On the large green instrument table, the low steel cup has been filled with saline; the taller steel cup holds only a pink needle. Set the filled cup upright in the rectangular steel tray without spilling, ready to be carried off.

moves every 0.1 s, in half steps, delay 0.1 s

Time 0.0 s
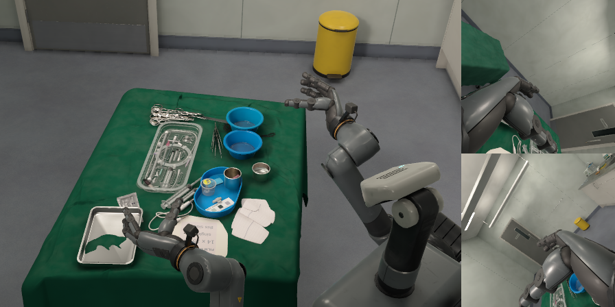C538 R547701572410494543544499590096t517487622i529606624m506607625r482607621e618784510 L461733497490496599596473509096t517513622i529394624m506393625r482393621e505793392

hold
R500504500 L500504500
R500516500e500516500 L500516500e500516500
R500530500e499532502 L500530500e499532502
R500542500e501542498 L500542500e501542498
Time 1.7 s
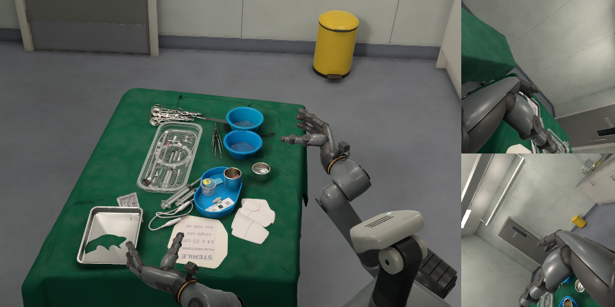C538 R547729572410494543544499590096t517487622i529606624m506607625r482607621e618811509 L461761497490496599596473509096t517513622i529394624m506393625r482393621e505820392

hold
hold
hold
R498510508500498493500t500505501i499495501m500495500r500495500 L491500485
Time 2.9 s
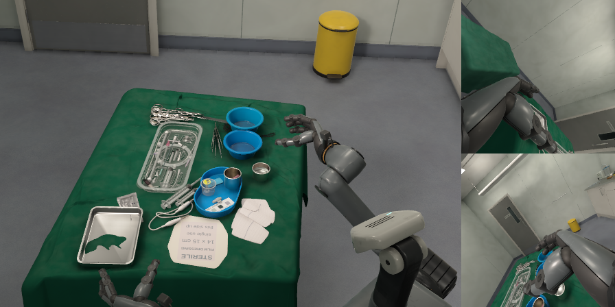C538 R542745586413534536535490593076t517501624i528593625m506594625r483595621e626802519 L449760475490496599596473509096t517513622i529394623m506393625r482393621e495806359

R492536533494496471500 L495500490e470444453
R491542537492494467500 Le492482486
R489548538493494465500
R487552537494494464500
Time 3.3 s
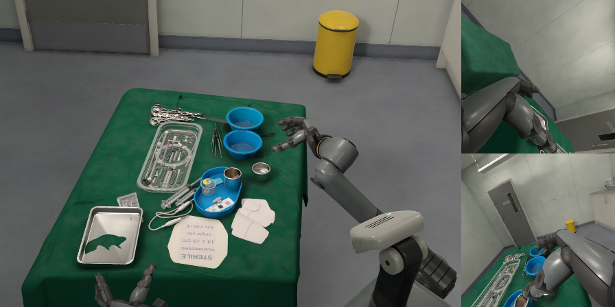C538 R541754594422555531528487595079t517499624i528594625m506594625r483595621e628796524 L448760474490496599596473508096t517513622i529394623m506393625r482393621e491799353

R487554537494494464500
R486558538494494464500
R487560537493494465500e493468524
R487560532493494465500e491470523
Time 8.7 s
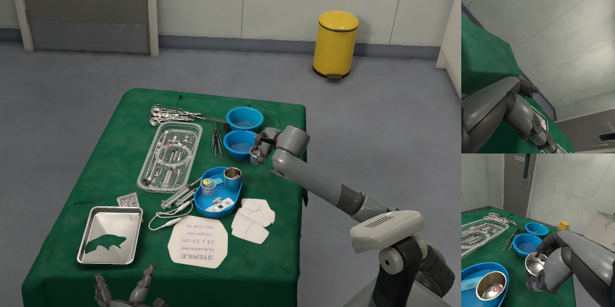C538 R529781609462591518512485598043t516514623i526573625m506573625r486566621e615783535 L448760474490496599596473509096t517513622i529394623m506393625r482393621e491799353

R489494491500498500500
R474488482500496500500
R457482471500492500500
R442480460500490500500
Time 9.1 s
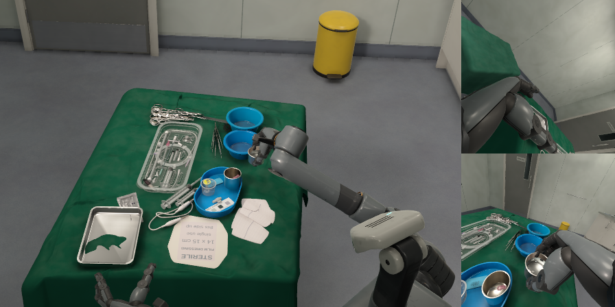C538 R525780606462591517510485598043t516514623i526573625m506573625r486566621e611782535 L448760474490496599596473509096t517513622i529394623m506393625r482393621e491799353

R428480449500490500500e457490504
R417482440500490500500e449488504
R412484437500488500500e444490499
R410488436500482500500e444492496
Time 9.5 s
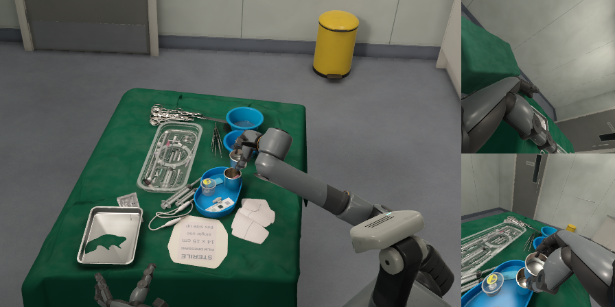C538 R511776597461591515503485599043t516514623i526573625m506573625r486566621e604781536 L448760474490496599596473509096t517513622i529394623m506393625r482393621e491799353

R409492437500480500500e445492494
R411496438499480502500e444492492
R410496436499482502500e442490488
R410498436500484500500e441488485
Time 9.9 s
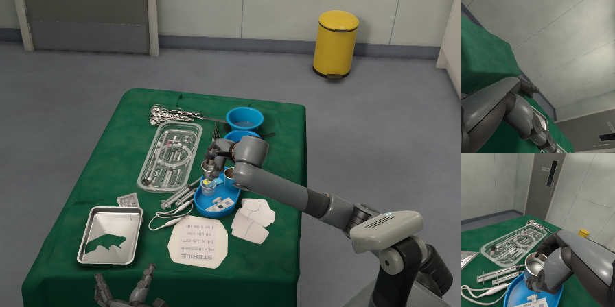C538 R489774581459591508488486598043t516514623i526573625m506573625r486566621e588778534 L448760474490496599596473509096t517513622i529394623m506393625r482393621e491799353

R410500436500484500500
R412500437500484500500
R412498437502484501500
R410498436501484503500
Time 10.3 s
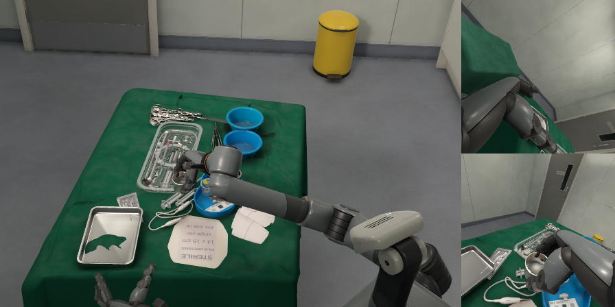C538 R471774569459591504477486596043t516514623i526573625m506573625r486566621e578776530 L448760474490496599596473509096t517513622i529394623m506393625r482393621e491799353

R412502437499482502500
R412508437500480500500e444474468
R413516439500480500500e447474465
R415524440499482502500e447478460
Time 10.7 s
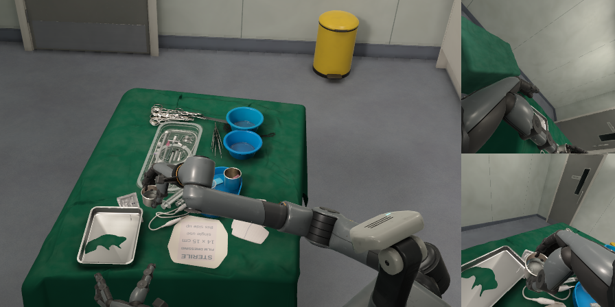C538 R452775555459591498464486592043t516514623i526573625m506573625r486566621e564771523 L448760474490496599596473509096t517513622i529394623m506393625r482393621e491799353

R419536441501486503500
R425546447501488503500
R439552458499490502500
R456552468500490500500
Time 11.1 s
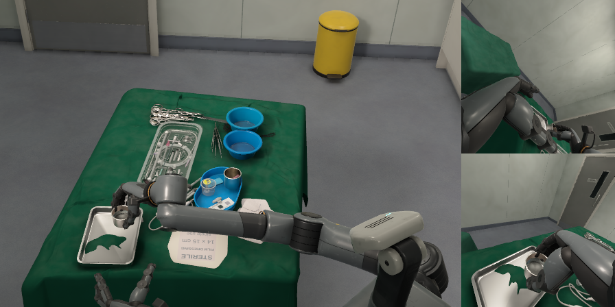C538 R432784541459591492453486587043t516514623i526573625m506573625r486566621e550767510 L448760474490496599596473509096t517513622i529394623m506393625r482393621e491799353

R472542480502492501500
R483530490
R493514496499498502500
R499504497
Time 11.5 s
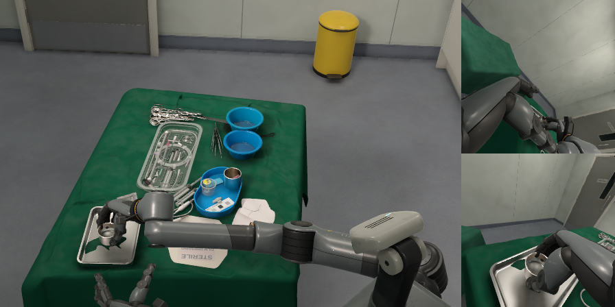C538 R426792536459591491449485585043t516514623i526573625m506573625r486566621e547767506 L448760474490496599596473509096t517513622i529394623m506393625r482393621e491799353

hold
hold
hold
hold
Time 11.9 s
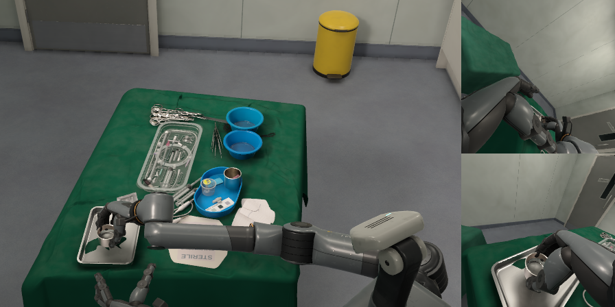C538 R426793536459591490448485584043t516514623i526573625m506573625r486566621e548767506 L448760474490496599596473509096t517513622i529394623m506393625r482393621e491799353

hold
hold
hold
R500500500
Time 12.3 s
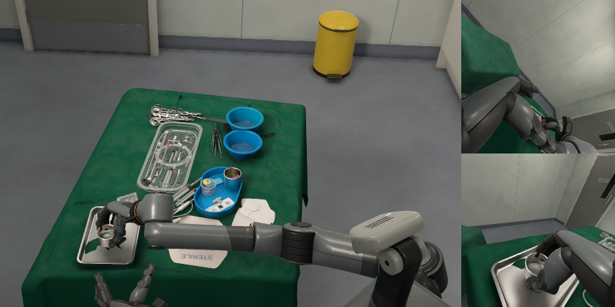C538 R426793536459591490449485584043t516514623i526573625m506573625r486566621e548767506 L448760474490496599596473508096t517513622i529394623m506393625r482393621e491799353

R500506500
R500510500
R500512500
R500510500
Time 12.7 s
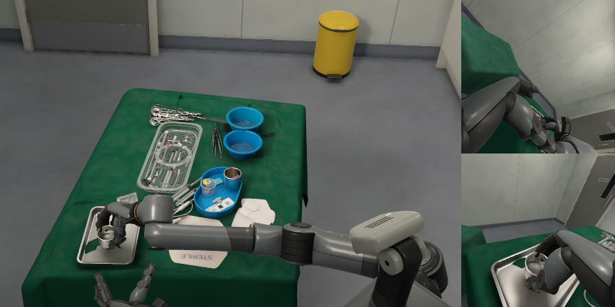C538 R426794536459591490448486584043t516514623i526573625m506573625r486566621e548768506 L448760474490496599596473509096t517513622i529394623m506393625r482393621e491799353

R500510500
R502508501
R502508501
R500508500
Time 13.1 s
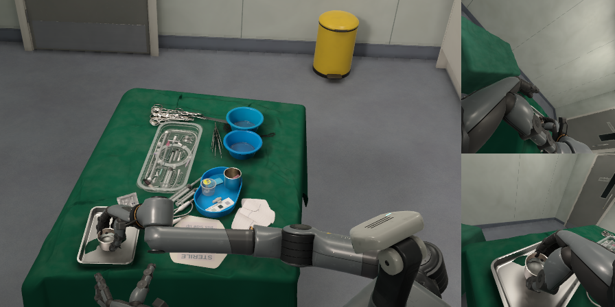C538 R426796536459591490448486584043t516514623i526573625m506573625r486566621e548768505 L448760474490496599596473509096t517513622i529394623m506393625r482393621e491799353

R501508498
R501506498
R502508501
R502510501
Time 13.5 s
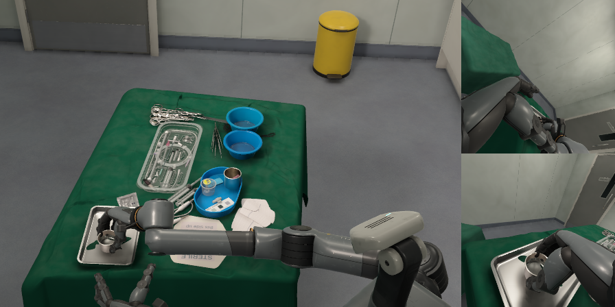C538 R426798536459591491448485584043t516514623i526573625m506573625r486566621e548769505 L448760474490496599596473509096t517513622i529394623m506393625r482393621e491799353

R500500500
hold
hold
hold
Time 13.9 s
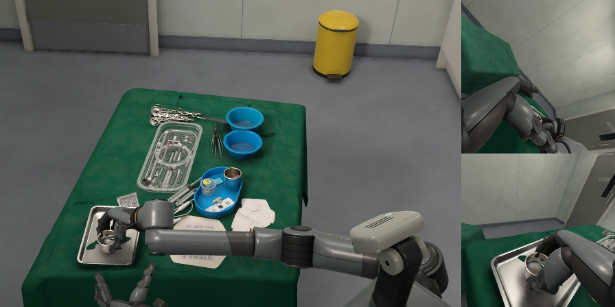C538 R426798536459591490448486584042t517514623i526573625m506573625r486566621e548769505 L448760474490496599596473509096t517513622i529394623m506393625r482393621e491799353

hold
hold
hold
hold
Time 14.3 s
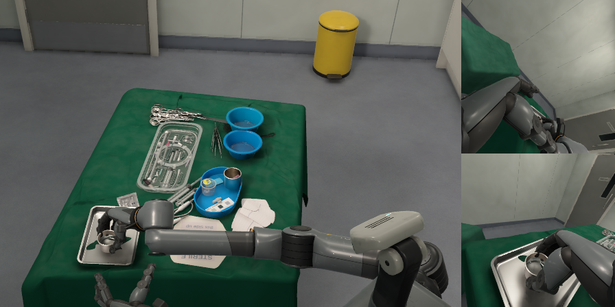C538 R426798536459591490449486584043t517514623i526573625m506573625r486566621e548769505 L448760474490496599596473509096t517513622i529394623m506393625r482393621e491799353

R502500501m500494499r500499500
Rt501509499i500496499m500499499r500504500
Rt500498500i501507500m500508500r499513501
Rt500490500i501515500m500513500r498520500
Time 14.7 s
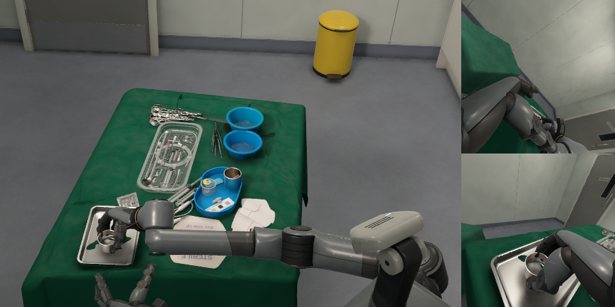C538 R426798536459591490448486584044t517514623i526574625m506574625r486568621e548769505 L448760474490496599596473509096t517513622i529394623m506393625r482393621e491799353

Rt500489500i501515500m500515500r499515500
Rm500509500r499512499
hold
hold
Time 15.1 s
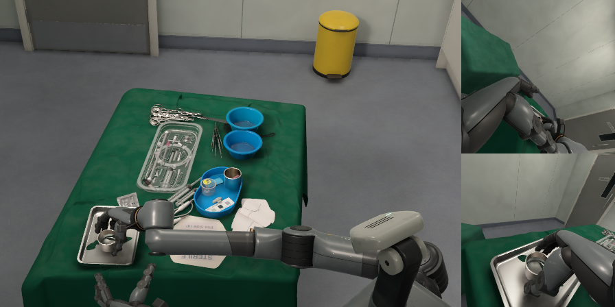C538 R426798536459591490449486584069t517504623i527590625m506589625r484588621e548769505 L448760474490496599596473509096t517513622i529394623m506393625r482393621e491799353

R500498500
R502486501500502500500
R504468500500504500500
R510446499500506500500
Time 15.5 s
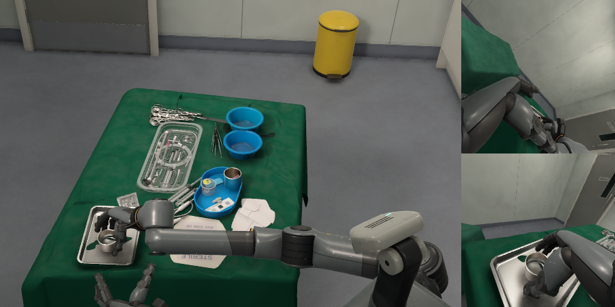C538 R426797536459591491449486585070t516503623i528590625m506590625r484590621e548769505 L448760474490496599596473509096t517513622i529394623m506393625r482393621e491799353

R521428501500508500500
R540424504500508500500
R560428506501510498500e536504548
R576440507501512498500e548508555
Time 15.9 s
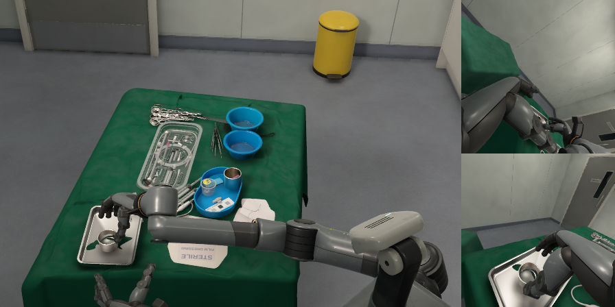C538 R431783537458590493454485587070t517503623i528590625m506590625r484590621e550768510 L448760474490496599596473508096t517513622i529394623m506393625r482393621e491799353

R585450507498510499500
R583458506498508499500
R572462505499508497500
R553472505499506497500
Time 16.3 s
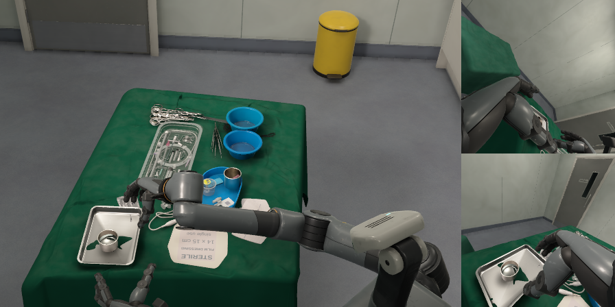C538 R450770538457590497462485591070t517503623i528590625m506590625r484590621e563772522 L448760474490496599596473508096t517513622i529394623m506393625r482393621e491799353

R536482503500504500500
R518492502
hold
hold
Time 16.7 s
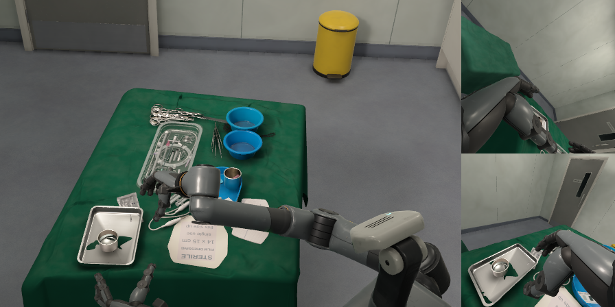C538 R457767539457590498464485592070t517503623i528590625m506590625r484590621e565773524 L448760474490496599596473509096t517513622i529394623m506393625r482393621e491799353

R500500500
hold
hold
hold
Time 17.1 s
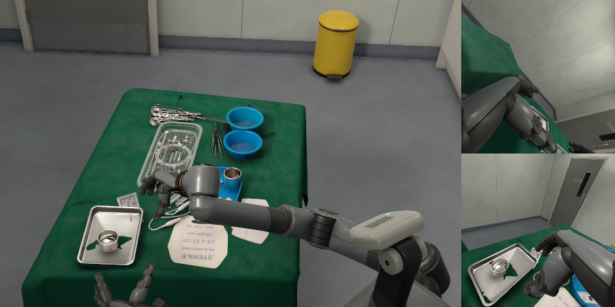C538 R457767539458591498464485592070t517503623i528590625m506590625r484590621e565773524 L448760474490496599596473509096t517513622i529394623m506393625r482393621e491799353

hold
hold
hold
hold
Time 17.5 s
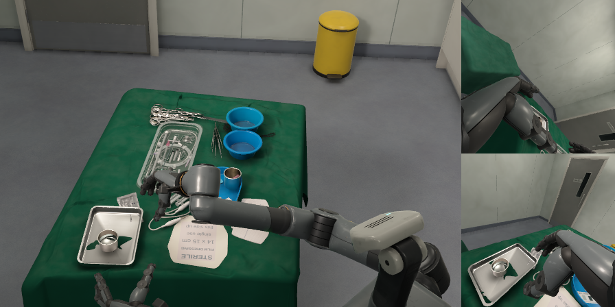C538 R457767539458591498464485592070t517503623i528590625m506590625r484590621e565773524 L448760474490496599596473509096t517513622i529394623m506393625r482393621e491799353

hold
hold
hold
hold
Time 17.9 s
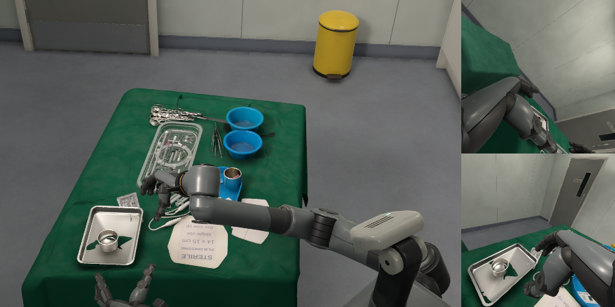C538 R457767539458591498464485592070t517503623i528590625m506590625r484590621e565773524 L448760474490496599596473509096t517513622i529394623m506393625r482393621e491799353

hold
hold
hold
hold
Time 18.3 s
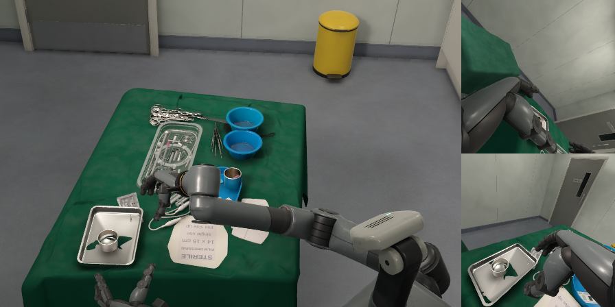C538 R457767539458591498464485592070t517503623i528590625m506590625r484590621e565773524 L448760474490496599596473509096t517513622i529394623m506393625r482393621e491799353

done
